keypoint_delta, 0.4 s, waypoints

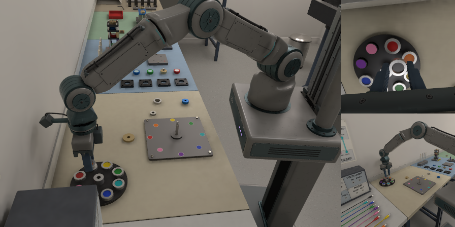R -199 579 563, 0 100 0, -14 0 99, 31. Base. Camera 1490, 3 58 81, 100 -5 0

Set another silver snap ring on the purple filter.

R514510427496500530505500468 B500500500
